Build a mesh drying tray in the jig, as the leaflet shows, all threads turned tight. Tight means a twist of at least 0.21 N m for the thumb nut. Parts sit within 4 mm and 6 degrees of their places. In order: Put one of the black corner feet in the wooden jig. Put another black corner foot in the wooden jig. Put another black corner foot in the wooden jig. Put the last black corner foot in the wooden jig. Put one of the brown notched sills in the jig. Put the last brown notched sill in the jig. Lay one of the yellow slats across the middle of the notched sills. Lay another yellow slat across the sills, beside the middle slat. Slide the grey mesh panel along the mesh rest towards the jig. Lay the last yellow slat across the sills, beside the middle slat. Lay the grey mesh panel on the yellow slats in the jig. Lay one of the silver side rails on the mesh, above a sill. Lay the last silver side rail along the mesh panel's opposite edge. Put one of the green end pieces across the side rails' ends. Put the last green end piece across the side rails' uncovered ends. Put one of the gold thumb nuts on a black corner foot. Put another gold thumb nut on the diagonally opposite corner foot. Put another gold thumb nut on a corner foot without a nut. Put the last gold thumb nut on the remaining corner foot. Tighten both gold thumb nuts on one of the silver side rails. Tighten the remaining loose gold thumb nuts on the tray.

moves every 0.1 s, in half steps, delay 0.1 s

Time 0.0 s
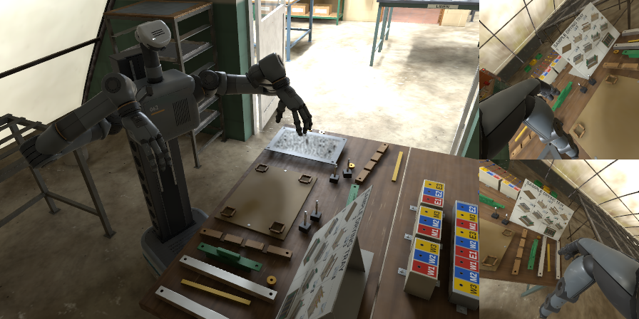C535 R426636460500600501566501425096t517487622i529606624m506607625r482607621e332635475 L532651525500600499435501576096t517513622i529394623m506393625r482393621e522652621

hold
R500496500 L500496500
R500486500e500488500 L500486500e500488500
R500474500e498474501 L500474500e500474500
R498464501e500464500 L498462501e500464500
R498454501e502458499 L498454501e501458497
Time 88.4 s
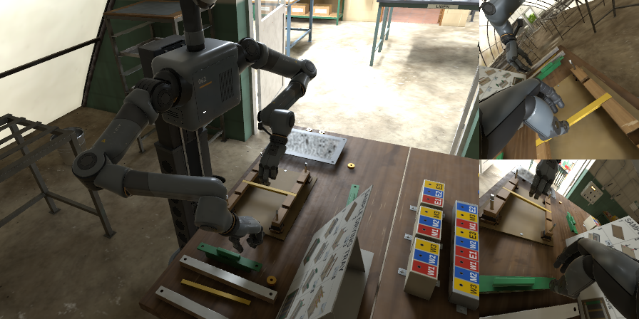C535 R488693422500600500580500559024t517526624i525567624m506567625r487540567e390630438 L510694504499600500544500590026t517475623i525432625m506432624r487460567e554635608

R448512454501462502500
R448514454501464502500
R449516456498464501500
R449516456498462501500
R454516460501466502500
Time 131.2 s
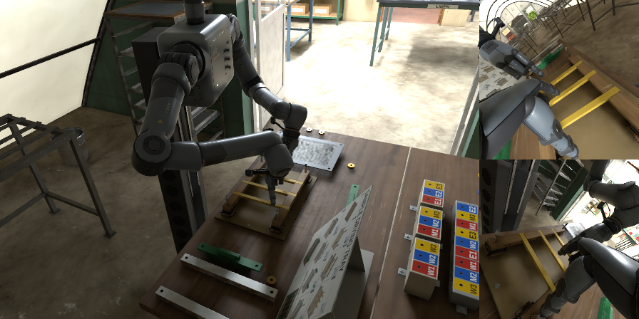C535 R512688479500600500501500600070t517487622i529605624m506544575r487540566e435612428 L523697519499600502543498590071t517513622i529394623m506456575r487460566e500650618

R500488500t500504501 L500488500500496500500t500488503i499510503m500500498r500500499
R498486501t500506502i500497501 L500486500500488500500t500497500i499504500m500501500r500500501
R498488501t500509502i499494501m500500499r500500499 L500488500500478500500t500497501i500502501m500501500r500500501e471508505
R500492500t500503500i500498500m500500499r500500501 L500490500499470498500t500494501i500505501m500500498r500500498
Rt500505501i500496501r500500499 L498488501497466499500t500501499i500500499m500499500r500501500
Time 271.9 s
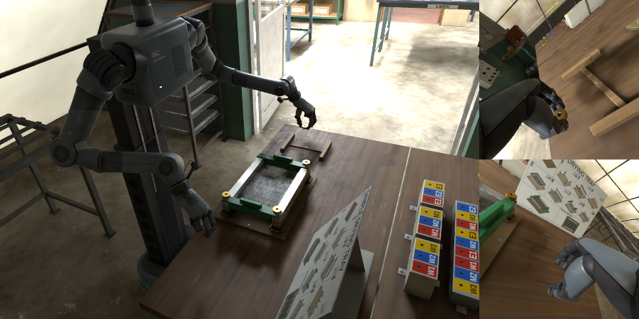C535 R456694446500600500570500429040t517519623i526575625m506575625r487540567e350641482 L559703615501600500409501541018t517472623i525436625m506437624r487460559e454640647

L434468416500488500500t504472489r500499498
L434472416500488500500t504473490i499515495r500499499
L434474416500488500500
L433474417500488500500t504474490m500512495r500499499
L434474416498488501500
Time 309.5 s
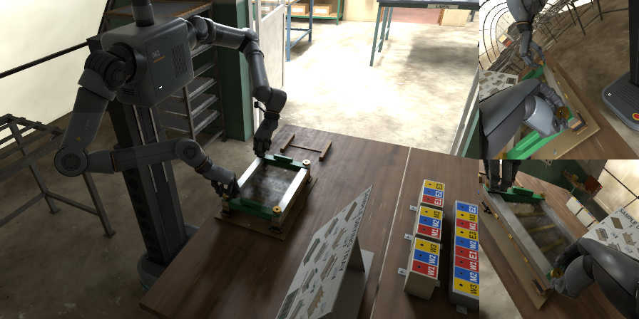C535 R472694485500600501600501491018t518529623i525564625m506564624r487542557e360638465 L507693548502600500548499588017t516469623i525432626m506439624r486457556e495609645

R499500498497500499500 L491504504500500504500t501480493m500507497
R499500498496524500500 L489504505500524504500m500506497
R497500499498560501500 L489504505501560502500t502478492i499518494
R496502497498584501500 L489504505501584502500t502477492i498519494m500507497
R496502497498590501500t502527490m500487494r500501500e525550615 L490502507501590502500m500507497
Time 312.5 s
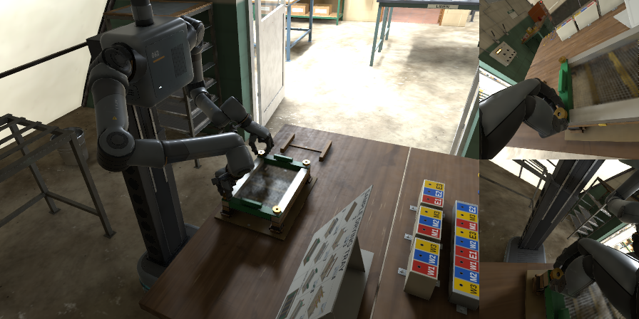C535 R472694484500600499453500588019t517528624i525564625m506564624r487540565e409614438 L506694548499600500400499504019t517470623i525435625m506434623r487459565e434652626

Rt504530489i499486495m500487495r500500497 Lt503471488i498519493m500511496r500500497
Rt504528490r500500497 Lt503473489i499517494m500509496r500500497
R499498503500520500500t504523492i499489497m500490496r500500497 L500500504500518500500t503478492i499515495m500507497r500500497
R499500503500560500500i499490497r500500497 L502500504500558500500t503476491i499516495m500508497r500500497e538474568
R499500503499592498500t504522493 L500500504500590500500t503472489i499518493m500510496
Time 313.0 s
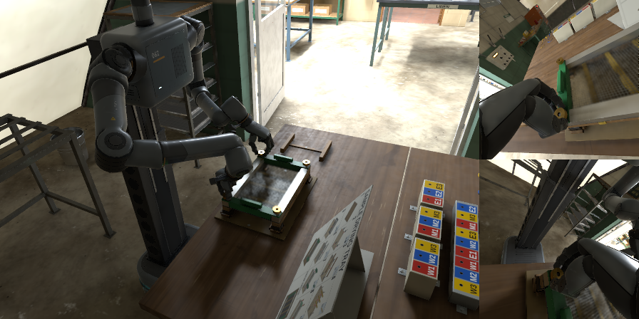C535 R472694484499600500464500593019t517529624i525564625m506564624r487540560e408614437 L506694548499600500401499514018t518470623i525435625m506435623r487459560e434652628

R501498502499604498500t504523492r500501498 L499500503498602501500t501471488i498519493r500499498e588438602
R500500500499604498500t504526491i499488496m500489496r500501498 L499502503498602501500i498521492r500499498
R500500500499604498500t504529489i499486495m500487495 L502502504498600501500t496474489i499518494m500511496
R500500500501592497500t505530488i499485495m500486494r500501499e417516516 L504500507498588501500m500513495r500499499
R502498499501564497500 L509500509500560500500t494477490i499512495m500514494
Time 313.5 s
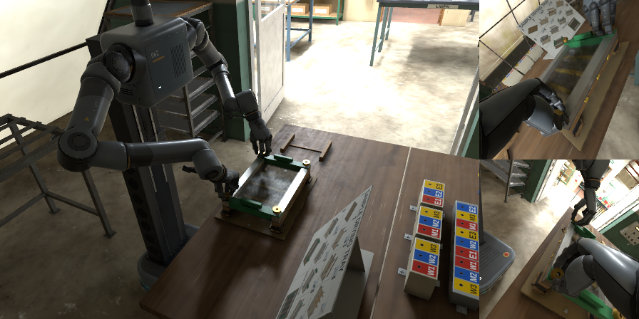C535 R471694484499600499555501584019t515529623i525564624m506565625r487541557e386611435 L504694547500600500451500587010t523464622i524442623m506433624r487458557e458635651

R502498499500540500500t508529489m500485493r500501499 L513498509500538500500t498479491i499508497m500512495r500499499
R504500498500532500500 L515498508500530500500t498480491i499509497m500514495
R502502499499532498500 L517500507500530500500
R502500499497532499500 L514500506500530500500t496485493
R502500499498532501500 L515500508501530497500t495491496i499508497m500512496e549456496
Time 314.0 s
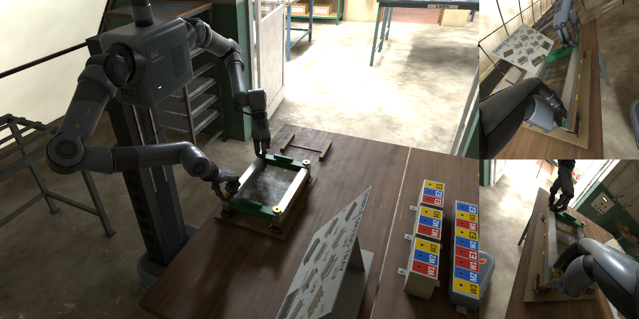C535 R471694484500600500582500558018t515530623i525564624m506565624r486542556e374617440 L504694548499600500485500599000t525454619i524445623m506434624r486457556e475622654

R504500498498532501500t508528490i499486495m500484493 L515500508501530497500t494494498i499507498m500511497e546458493
R504502498498532501500 L515500508500530500500t494497499i499507498m500509497
R501502497498532501500 L515500508500530500500t493499500i499507498m500507498
R501500497498532501500t510527490 L516502510502530499500t493502501i499506498m500505498
R501502497498534501500 L516502510502530499500t492506503i500505499m500504500
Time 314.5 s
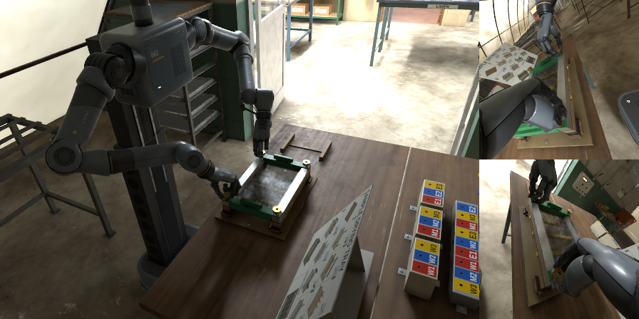C535 R472694485500600500595500532018t515530623i525564624m506566625r486543556e367625448 L504693548499600499513501599000t526452618i525442625m506437624r486457556e486613651

R501502497498534501500 L517502507501530497500t492509504i500504499m500502500
R501502497498534501500 L517502507501530497500t492511504i500504499m500501500r500500502
R503500501500500500500 L503502501500500500500t492512504i500504499r500501503
Lt492511504i500505499m500501500r500501504
L508502503t493511503i500500499r500501503
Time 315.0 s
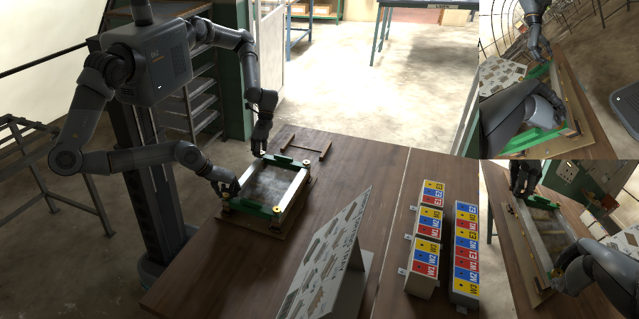C535 R472694485500600501598500518018t517530623i525564624m506565624r486543556e363632456 L503693547499600499528501596000t523454620i525441625m506437624r487458558e491611649

Lr500501502
Lr500501502
Rt507525491i499487496m500485494 Lt494513504i500499500m500502500r500501504
Rt504513496i499494498m500493497 L519502506t492516504r500500506
Rt500499500i500501500m500499500 L532504511501500497500t491518505m500501500r500500505
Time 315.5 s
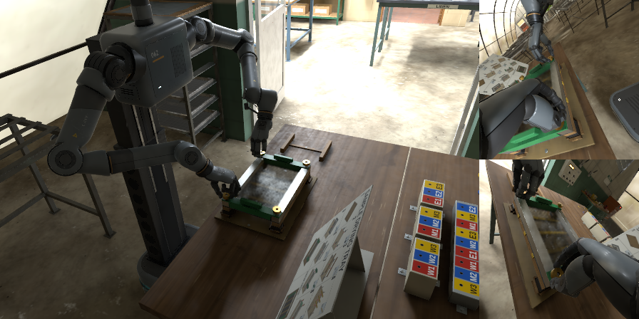C535 R472694485500600501598500518019t517530624i525565624m506565624r486542556e364631454 L503693547499600499527501596000t523454620i525440624m506439624r487460563e490611649

R503500501m500501500 L537506513502526495500t489521505
R505502497498502501500t500498500i500501500m500501500 L536506514502564495500t488524506
R507504496496490502500t500498500i500501500m500500499 L534504510501592497500t486529506
R508504498499466503500t500496500i500502500m500501499 L535504507500606500500t484533506m500502500
R509502500499448503500t500505500i500499499m500498499r500498511 L534504506499608498500t481542505i500497500m500496500
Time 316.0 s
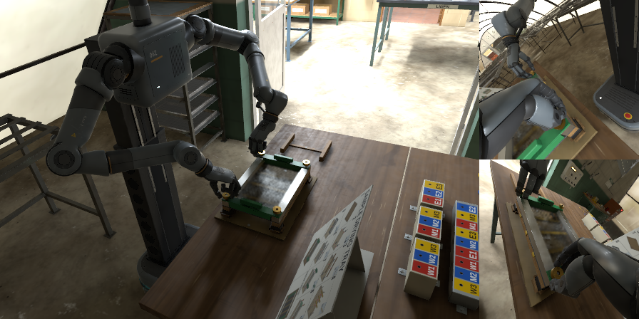C535 R471694484501600500598500521024t517528623i525569625m506569625r486543556e364630454 L503693548500600500564500577000t525450618i525438625m506439625r487460567e497611642

R508502498501440502500t500505500i500499500m500499500 L535504503499608498500t480552503i501493500m500491500
R508502498501452502500m500499500 L535504498499572498500t480555502
R510502497501476502500t500504499i500498500m500497499r500500502 L537504493499494498500t481555503
Rt501515495i499492498m500491497r500500498 L538506490500434496500t482553503
R508502498t502527490i499487496m500486495r500500497 L539506492499412494500t482553503
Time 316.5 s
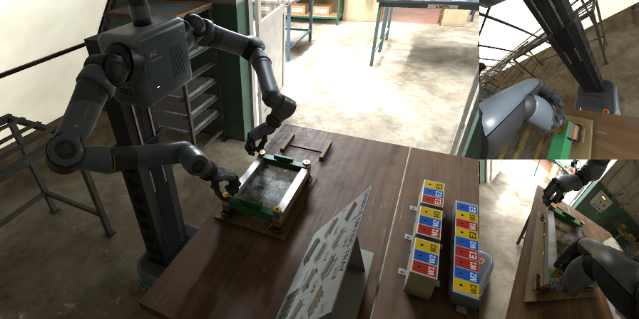C535 R471694484500600499581500559021t517530624i525567625m506568625r487540567e375617440 L502693550498600501595502531007t520455618i526431625m506431625r487459567e503614629

Rt502523491i499490497m500488495r500500497 L541508493499410494500t492528507i499506500m500505500
Rt501520493r500500497 L543508497500410496500t495514506
R513504498m500487495r500500497 L540508500498426496500t495510505i499506500m500505500
Rt501523492i499489497m500485495r500500497 L530508498496460497500t492512504i500504500m500505500
Rt501527489m500485494r500500497 Lt492509502i500503499m500503499
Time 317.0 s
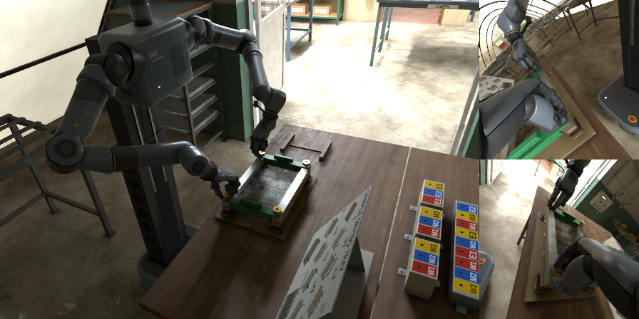C535 R471694484500600500581500558018t518531623i525564624m506567624r487540562e374617440 L504693549499600500550501587005t525457621i525437625m506433625r487459567e495610645

Rt502530487i499488496m500484494 Lt493499498i499507497m500508496r500500497
Rr500501497 Lt494491496i499510496m500512495
R510502497500506500500 L526506498501506497500t495486493i499511496m500515494r500500497
R510502497500518500500 L524504499501518497500t495484492i499510496m500516493r500500497e516496483
R510502497500528500500r500501499 L523504497499528498500i499511496m500517493r500500497
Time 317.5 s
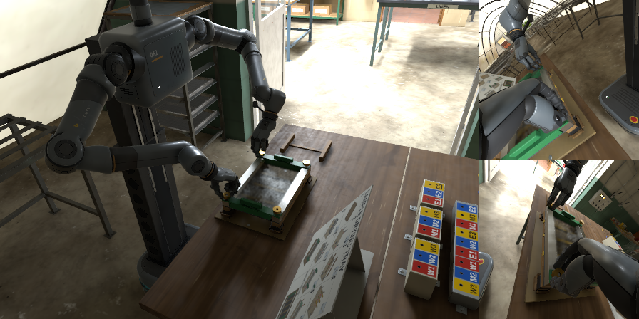C535 R471694485500600500583500556017t517532623i525564624m506567624r487541558e374617440 L504693549499600500552500585000t526452618i524445622m506434625r487459564e494611645

R509502496500534500500 L523504497499532498500t495488494m500517493r500500497
R509502496498534501500 L523502497499532498500i499511496r500500497
R510502493498534501500 L523502497501532497500i499512495m500517493
R510502493500532500500 L523502497501528497500t494489495i499514495r500499497
R509502491498524501500t508530487i499491497m500482492r500501499 L523502497501520497500t494489495
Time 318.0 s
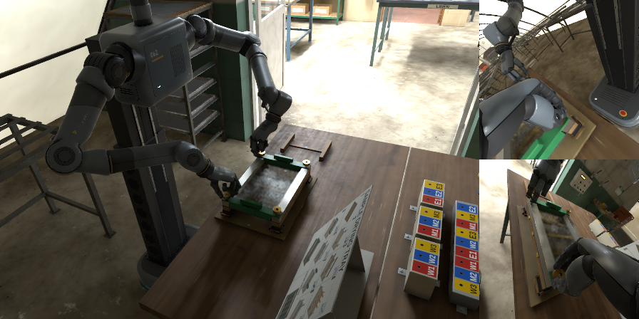C535 R471694485500600500596500529017t512531623i525562623m506568625r487542557e367626449 L505694549499600500575501566000t527449617i525442624m506436624r487459559e498612639

R509502491498516501500 L521502498501512497500
R508502489497514499500 L521502498499510498500t494489495r500499499
R505502497501498502500t511531487 L505504497500498500500i499517493m500517493r500499499
Lr500499499
Lt494488493m500517493
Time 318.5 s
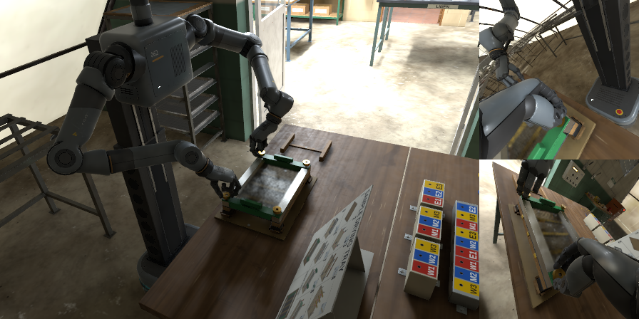C535 R471694485499600501597501523018t512531623i525563624m506568624r486543556e365629453 L504694549499600500579501561000t526449618i525441625m506439624r486458557e499612637

L513502500t495488493
Rt511531487
L518502500
L526502498t496488494
L531500496500502496500i499518493
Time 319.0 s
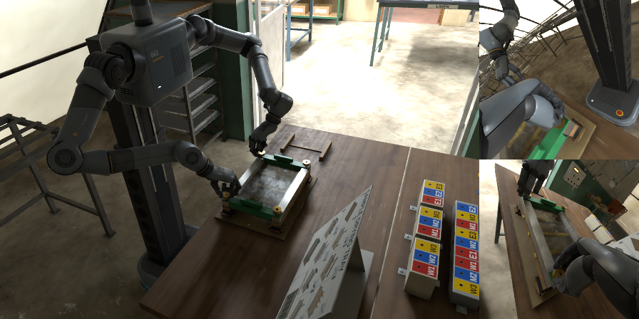C535 R471694485499600501597501524018t514531623i525563624m506568624r486543556e365629452 L504694549498600500580501561000t525448617i525441625m506440624r486457557e499612637

L532500498500512496500
L530500498500524496500m500515493
Rt511530487 L530500497498528496500t495489494
L528500498499528498500
L528500498501528497500i498520492
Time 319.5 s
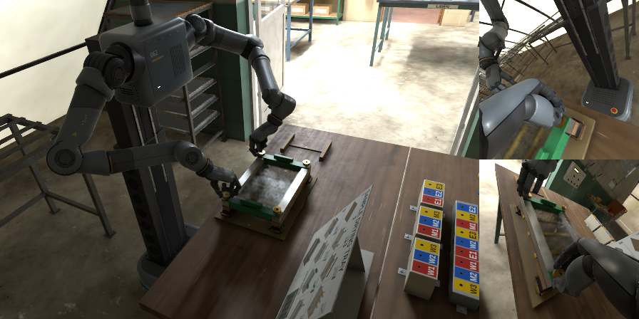C535 R471694485499600501597501524017t517532623i525563624m506568624r486543556e365629452 L504694549499600500589501545000t526446616i525439625m506440624r486457557e501613634

Rt503526489m500480492 L528500498500530496500
Rt500525489i499491497m500479491 L528500498500530496500
Rt495518492i499491497m500482494 L528500498501530497500
L528500498501530497500
L528500498500526496500i498522492m500513494
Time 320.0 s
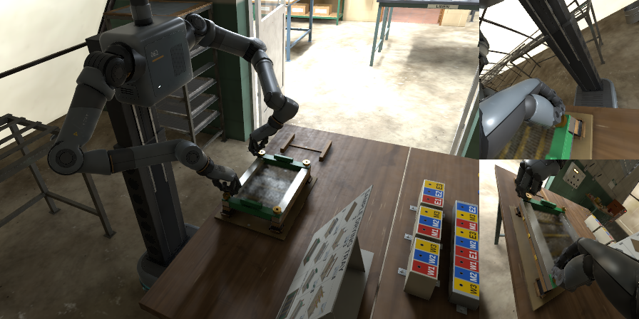C535 R472693487499600501597500523000t526548618i525559623m506566625r486543556e366629452 L505694549499600500599501517000t526444616i525438625m506442623r486457557e504615627

Rt495514494i499490497m500482493 L526500498500514496500
hold
Rt495515493i499489496 L528500498501500497500m500513494
Ri499488496m500481492
hold
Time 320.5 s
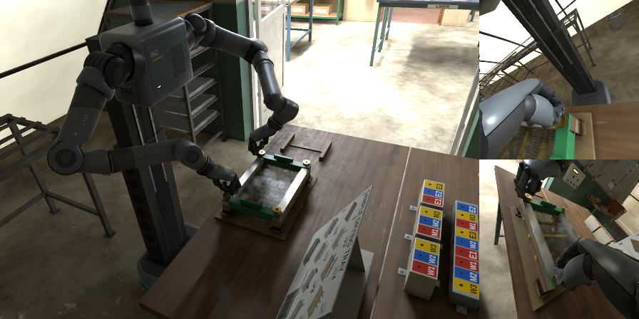C535 R472693487500600501597500523000t526549619i525559623m506566625r486543556e365629452 L505694549499600500600501507000t526444616i525437626m506443623r486457557e505615624

L505502497500500500500
Rt496516491
Ri499488495m500481492 Lt496490494i498522492
hold
L503502496500500500500
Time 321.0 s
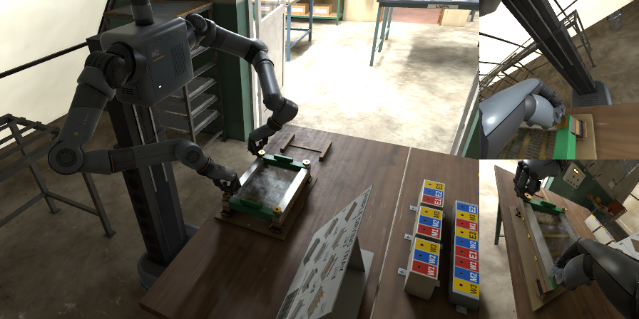C535 R472693487499600501597500523000t526549619i525559624m506565625r486543556e365629452 L504694549498600500600502506000t525445616i525439626m506446623r486457557e505615624

Ri499487495
hold
Ri499488495
Rt496515491m500482492 L501500497500500500500t497490493i498520492
Ri499489496 Li498520493
Rt496514491 Lt498490492i498519493
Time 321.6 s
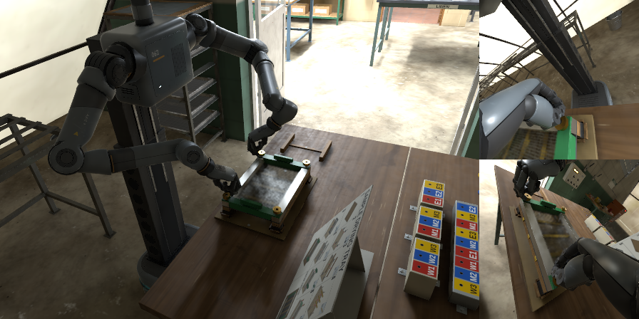C535 R472693487499600502597500523000t526549619i525559624m506564625r486543556e365629452 L503694549498600500600502506000t523446617i525439626m506448622r486457557e505615624

Ri499490496 L505500497t498490492
Rt496513491 Lt498491492i499517493
Rt496514492 Lt498495494i499514495m500504497r500500501
Lt496511502i500499500m500493501r500501504
Rt496515493i499489496 Lt495528505i501486502m500480503r500503507
Lt495534506i502480502m500482503r500501506
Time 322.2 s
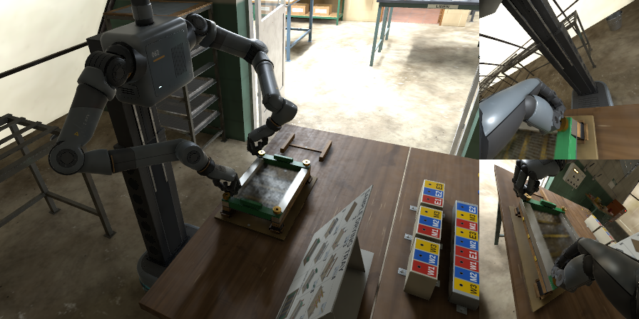C535 R472693487499600501597500523000t526548618i525558623m506563625r486543556e365629452 L503694549498600500600502506000t521449614i525441625m506448621r487458558e504615624

Lt496536507m500483502r500500506
Rt496516492 Lt496537508i501493499r500500504
Ri499488495 Lt496538509m500495501
Lt495543508i500501499
Rt496516492i499487495 Lt495545507
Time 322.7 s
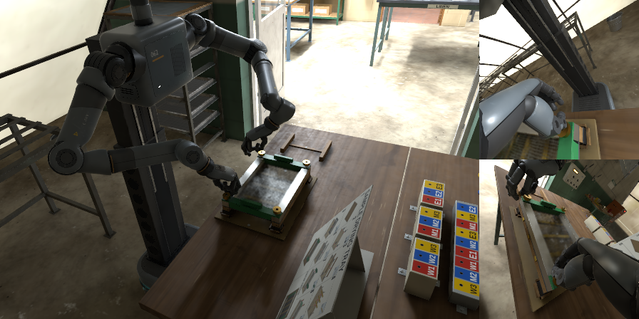C535 R472693487500600501597500523000t526549618i525559624m506564625r486543556e366629452 L500693549497600500600503505019t520460615i526423626m506426624r487459566e504615625

Lt494546506
L537510498501476493500t496525506i499506499m500505500
Rm500481491 L555512498503440492500t496519505
Rt496516492 L560510500502416495500t496517505
L547506501500410496500t496521507i500504499m500502499
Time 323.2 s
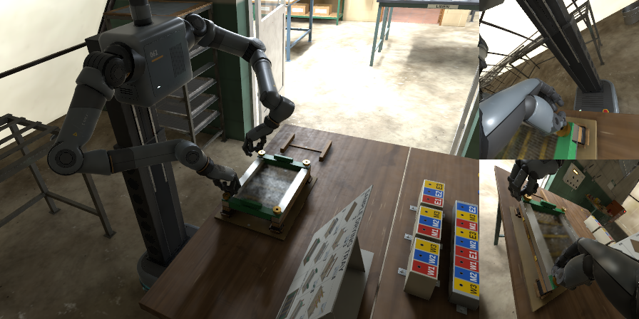C535 R472693487500600502597500524000t526550619i525559624m506564626r486543556e366629452 L502693548499600500597501525009t521454616i526428625m506429625r487460567e503615629

L537502502500410496500t495519508i499509498m500506498r500500498
Ri499486494 L532502502500408496500t494511506i499515497m500512496r500500497e468476562
L530500501500428496500t495501502i499518495m500516494r500500497
Rt496516491 L527500500498466496500t494501502i499515495m500513495r500500497
Lt494499501i499515495m500514495r500500497
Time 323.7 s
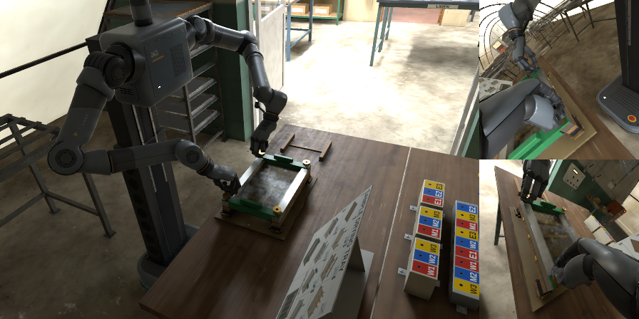C535 R472693487500600502597500523000t526550619i525559624m506564626r486543556e366629452 L504694548499600500551501586000t526446613i525438624m506436623r487460564e495611644

Li499516495r500500497
Lt494498500m500515495r500500497
L527500500501504497500t494497500i499517495r500500497
L528502502501516497500m500516494
L528502502500528496500t495496499i498518494m500517494r500499498
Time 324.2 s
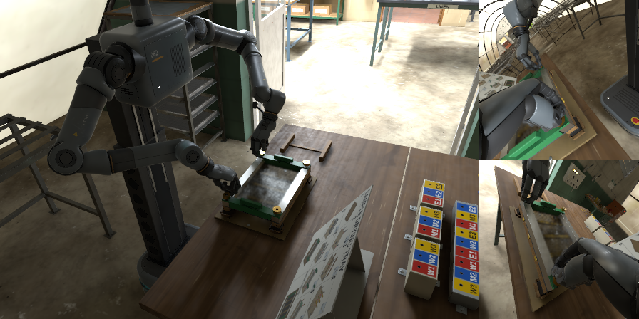C535 R472693487500600502597500524000t526550619i525559624m506564626r486543556e366629452 L504694548499600499551501586000t526445614i525438625m506437624r487459559e494611645

L528502502500532496500t495495498i498520493m500517493
L528502502501532497500m500517493r500499499
L528502502501530497500t495495498r500499499
L528502502503530496500t495494497i498521492m500516493r500499499
L526502503503532496500i498522492m500516493r500499499
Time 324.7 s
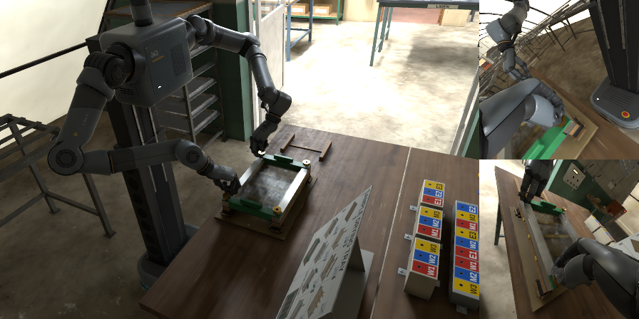C535 R472693487500600502597500524000t526550619i525559624m506564626r486543556e366629452 L505694548499600499573502568000t526444615i525438626m506440624r487458557e498613639

L526502503501532497500
L526502503501532497500
L526500503501532497500
L527500505501532497500
L525500506501530497500
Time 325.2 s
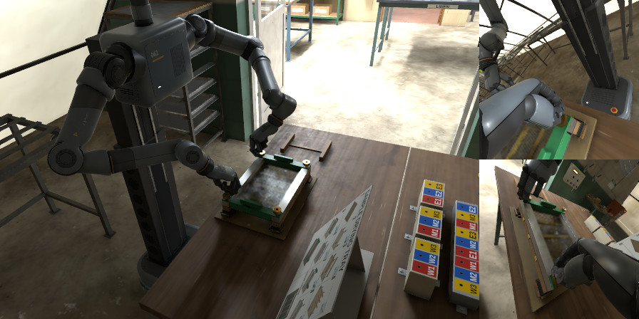C535 R472693487500600502597500524000t526550619i525559624m506564626r486543556e366629452 L505694548499600499591501542000t526443614i525437626m506442624r486457556e501615632

L525500506503530496500
L527500505503532496500
L526500503501532497500
L526500503501524497500t496495498i498524491m500514493
L526500503501512497500m500513494
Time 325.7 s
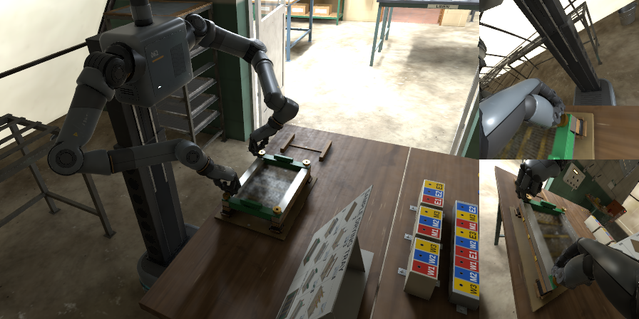C535 R472693487500600502597500524000t526550619i525559624m506564626r486543556e366629452 L505694548499600499599501513000t524442614i525436626m506444623r486457556e504616625

hold
Li498525491
Lt497495497m500513493
R504502498500500500500 L504502498500500500500
hold
R503502496 Lt497493496m500512494
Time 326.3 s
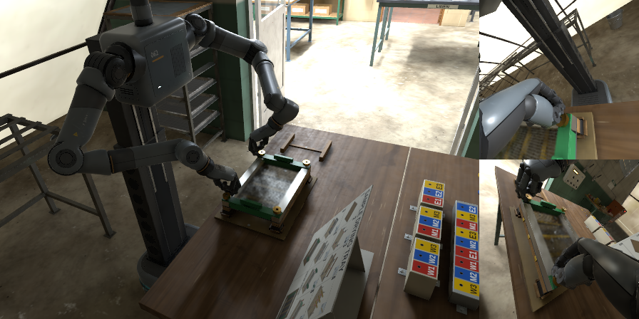C535 R472693487500600502597499524000t525550619i525560624m506563625r486543556e366629452 L504694548499600499600501506000t524443615i525437626m506446623r486457556e504616624

Li498524491
Rt498514492i499484494m500486493 L511502499
Lt497492496
hold
R502500499500500500500t499513492i499485494 L502500499500500500500t497493495
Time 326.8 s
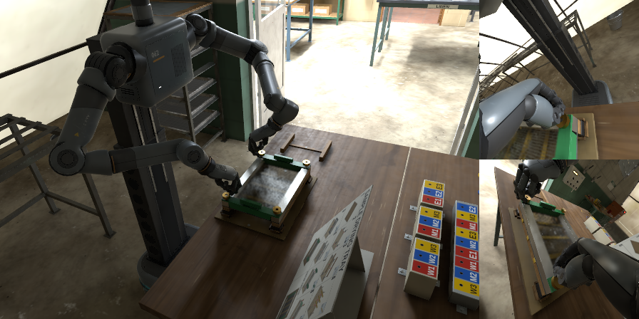C535 R473693487501600502597499524000t521552618i525561624m506558624r486543556e366630452 L504694548498600499600502506000t524444615i525438626m506447623r486457556e504616624

Rt500510493i499486495 Li498523492
Rt499505496i499488496m500493497r500500501 Lt497493494
R495504498t500505496r500499501
Rt500507495m500493496 Lt498493494i498521493
R500500500500500500500t499503498i499492498m500495498 L500500500500500500500t498493494i498519493
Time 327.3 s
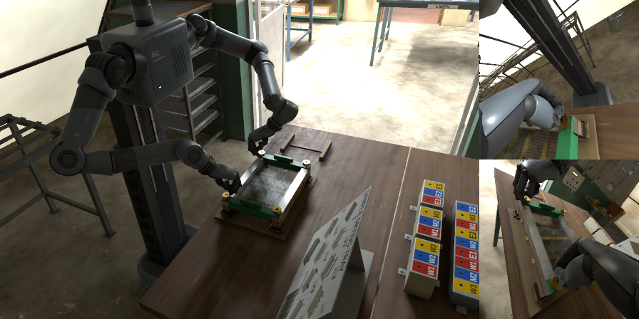C535 R474692487501600502597498524000t519552617i525560624m506555622r486543557e366630452 L503694548497600499600503506000t522446615i525440626m506450622r486457556e504616624

Rt498498500i500495499m500497499r500500501 Lt498493494
Rt498496501i500496499m500498499r500499502 Li499518494
Rt499498500 Lt498493494i499516494
Rt499500500i500496499r500500502 Li499516495
Rt499496501i500499500m500501500r500500502 Lt498498496i499508498m500502498r500500501
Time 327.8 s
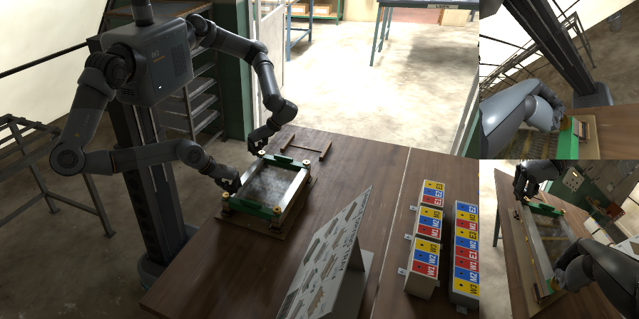C535 R474692487502600502597498524000t518548617i525558624m506554622r487541559e366630452 L503694548497600500600503505000t521448614i524442626m506452621r486457556e504616624

Rt498483504i501509501m500510501r500499504 Lt497513502i500495502m500489502r500501505
Rt498472505i502517502m500517502r500499506 Lt496531506i502481503m500481503r500502506
Rt499472504i502517501m500518502 Lt496535506i502480502m500476503r500501505
Rt499475503i501510500r500500504 Lt497535508i501487500m500483502r500501505
Rt499480502 Lt498532508i501494499r500501505
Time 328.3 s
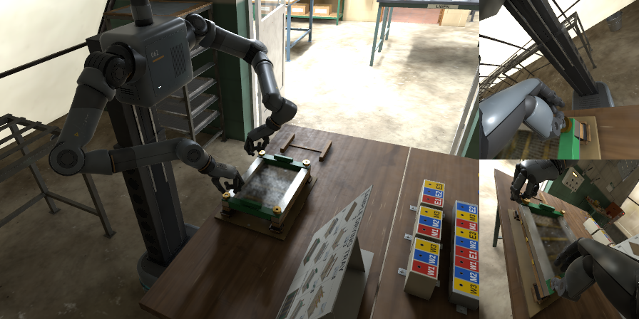C535 R474692487502600502597498524031t517525621i526575626m506572624r487541565e366630452 L502693548497600499600503505016t519462613i526426629m506431624r487459562e504616624

Rt500494501 Lt497532508i500498498
Rt500502501i500499500 Lt497531507i500496498
Rt500505501 Lt496530506
Rt500503501i500497500m500499500 L513518503500498500500t496532505i500502498m500501500
R505508491498500501500t500506500i500496499m500497500 L527520505502470495500t497516504m500503500
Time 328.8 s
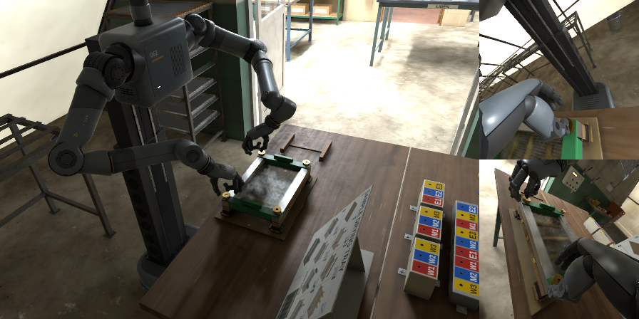C535 R473692487502600502597498524042t516516623i526575625m506575625r487541567e366630452 L501691547498600500600502506031t520472619i526423627m506426624r487460567e504615624

R501514479495502503500t500502500m500499500 L546522507502434495500t497511503
R500514482495486504500t501508499i500494499m500496499r500500499 L545524509499418498500t497510503
R505506496497458504500t500502500i500499500m500499500r500499500 L525522510498414501500t497514504i500501499
R504500500498444501500t501506499i500497499m500497499r500500499 L511520508498412501500t498512505
R504500498500442500500t500499500i500502500m500501500r500500501 L506520508501412502500t498514505i500501499
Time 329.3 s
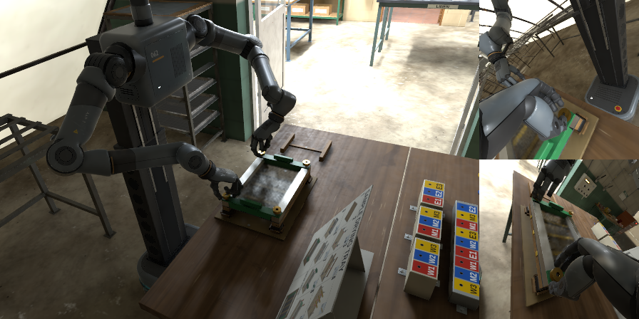C535 R472694484500600499590500543031t517523623i526570624m506571624r487540566e369625447 L508693548501600501577498564029t517474622i526428625m506429624r487460567e500614636

R502498499501460502500 L503502501498414501500t500502501
R499496498503482501500m500501501 L500500500499414498500t500499500
L497498499499440498500
R498500501500500500500 L497498499497474499500t500499500i500502500
Li500501500
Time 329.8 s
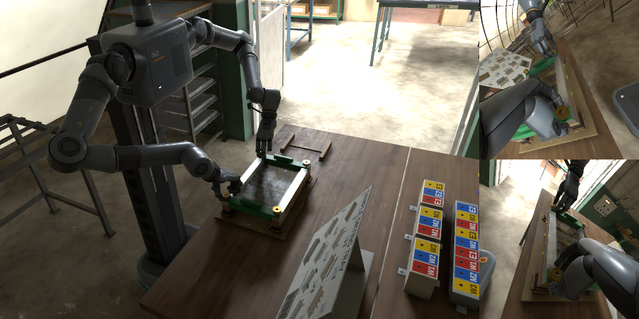C535 R472694484500600500578500563033t517522623i526571624m506572625r487540567e377615438 L508694549500600501520499598034t517478623i526428625m506428625r487460567e489613649

hold
hold
hold
hold
hold
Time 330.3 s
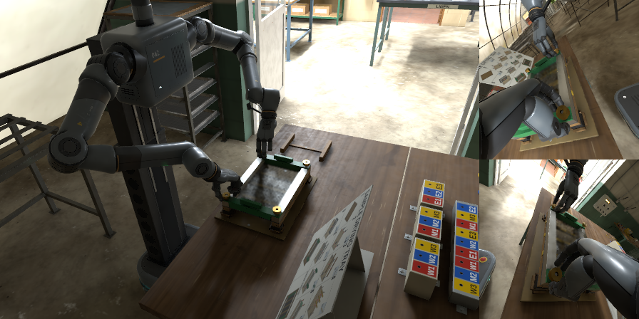C535 R473694484500600500578500563033t517522623i526571624m506572625r487540567e377615438 L508694548500600500519500598033t517478624i526429625m506429624r487460567e488613650

hold
L500504500
hold
hold
R496500502 L494502501m500499501
R493500504500498500500t500502501i500498501m500497500 L489500501500502500500t500497500i500502500m500501501
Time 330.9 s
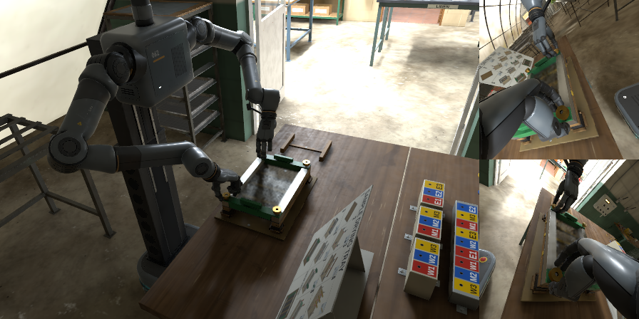C535 R473694484500600499578500563033t517522623i526571624m506572625r487540567e377615438 L508694548500600500519500598032t517478624i526429625m506429624r487460567e488613650

R495500503t500508501i499493501m500491500 Lt500492500i499508500m500507501
Rt500503500i500497500m500497500r500500499 Lt500497500i500503500m500502500
Rt501510497i500495498m500494498r500500498 Lt501493498i500502499m500504498r500500499
Rt502520494i499490497m500490496r500500497 Lt502484495i500506498m500508496r500500497
Rt503530489i499485496m500485494r500500497 Lt503473490i499512496m500514494
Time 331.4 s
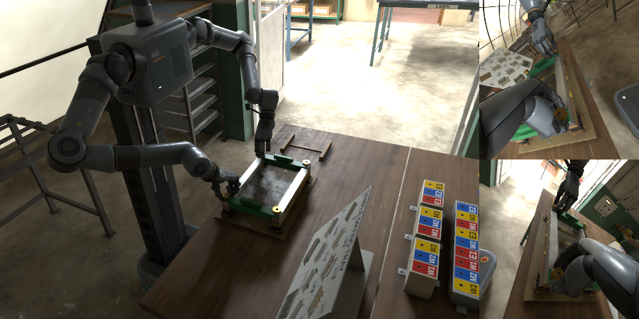C535 R472694484500600500577500564023t517527623i525567625m506566625r487541566e376615438 L506694548500600500520500598025t517473623i525433624m506431625r487460567e488613650

Rt503530489i499485496m500485494r500500497 Lt503473490i499513496m500515494r500500497
Rt504530488i499486495m500485494r500500497 Lt503472490i499514496m500518493r500500497
Ri499486495r500500497 Lr500500497
Rr500500497 Lr500500497
Rr500500497 Lt503472489r500500497
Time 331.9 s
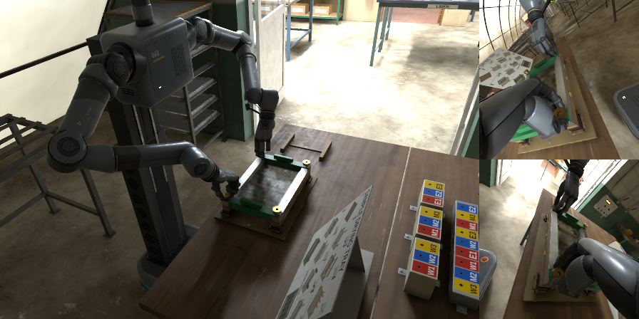C535 R471695484500600500577500564019t516529623i525564624m506565624r487541562e376615438 L506694548500600500520500598021t517470623i525435624m506431625r487460562e488613650

hold
Rr500501498 Lr500499498
R501500502502506499500 L500500500501506502500
R500500500502518499500 L500500500501518502500
R500500500500528500500r500501499 L500500500500526500500r500499499
